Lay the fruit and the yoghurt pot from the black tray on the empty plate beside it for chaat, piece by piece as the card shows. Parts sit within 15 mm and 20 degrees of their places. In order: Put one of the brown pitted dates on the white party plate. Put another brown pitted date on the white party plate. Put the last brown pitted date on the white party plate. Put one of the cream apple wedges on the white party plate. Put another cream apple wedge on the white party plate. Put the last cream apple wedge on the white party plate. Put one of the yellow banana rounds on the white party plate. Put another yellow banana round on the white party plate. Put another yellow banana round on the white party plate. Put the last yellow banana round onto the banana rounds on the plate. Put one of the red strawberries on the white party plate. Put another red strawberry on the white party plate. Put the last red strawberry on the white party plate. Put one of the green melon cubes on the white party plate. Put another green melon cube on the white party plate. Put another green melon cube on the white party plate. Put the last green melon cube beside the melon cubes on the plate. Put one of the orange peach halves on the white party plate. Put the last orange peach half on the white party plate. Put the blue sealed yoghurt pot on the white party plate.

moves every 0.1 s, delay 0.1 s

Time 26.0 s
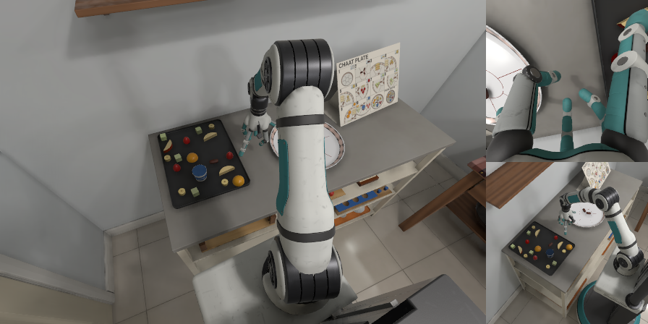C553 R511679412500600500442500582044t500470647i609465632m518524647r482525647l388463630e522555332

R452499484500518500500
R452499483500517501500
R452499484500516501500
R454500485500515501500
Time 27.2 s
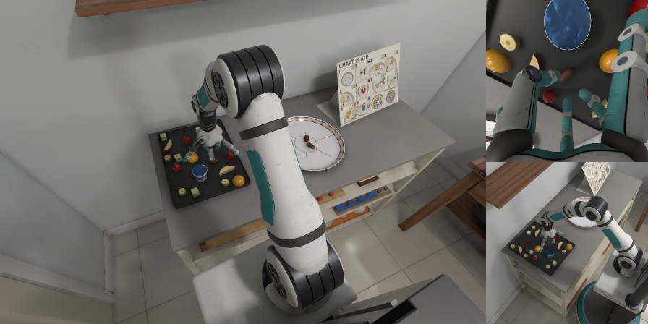C553 R467684398500600500490500600044t500470647i609465632m518524647r482525647l388463630e502556328

hold
hold
hold
R502506500500499500500t500503500m498498500r501498500
R502514500500498500500t500506500m497496500r503496500
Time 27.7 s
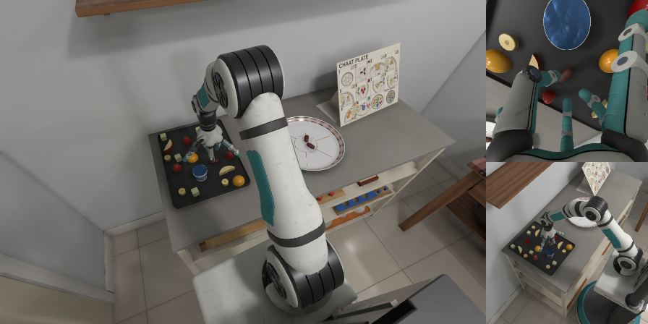C553 R467685398500600500490500600044t500470647i609465632m518524647r482525647l388463630e502556328

R502521500m497496500r503496500
R501524500501499500500t500506500m497496500r503496500
R501520500t500506500m497496500r503496500
R501512500t500506500m497496500r503496500
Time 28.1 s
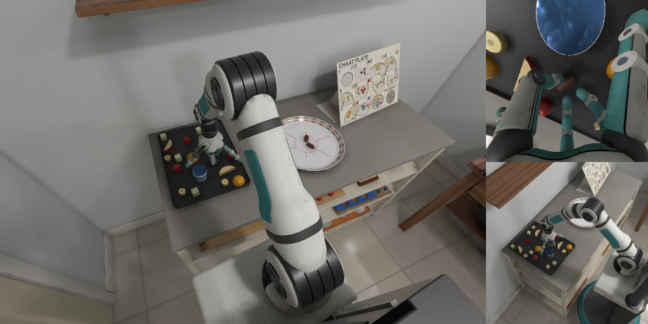C553 R467695398500600500488500599032t500477647i609465632m515520647r486520647l388463630e500561331

Rt500506500m496495500r503495500
R501500499t500506500m496495500r503495500
Rt500506500m496495500r503495500
Rt500500499m496495499r500499499
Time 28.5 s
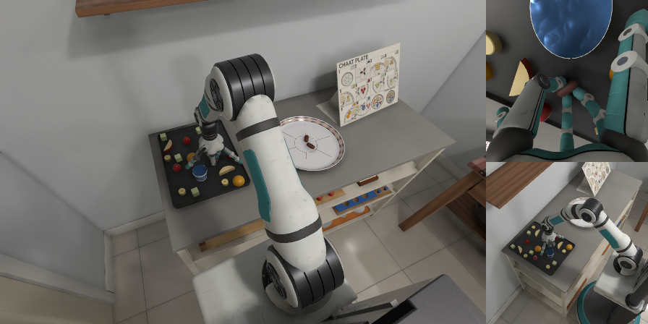C553 R467697399500600500488500599020t500484647i609465632m511515647r488516647l388463630e499562333

Rt500504498i503499497m498497498r503496498
Rt500508495i501499499m496495496r505493496l504502503
Rt500513493i497500502m495493495r506491495l506502505
Ri495501504m495492495l506502505
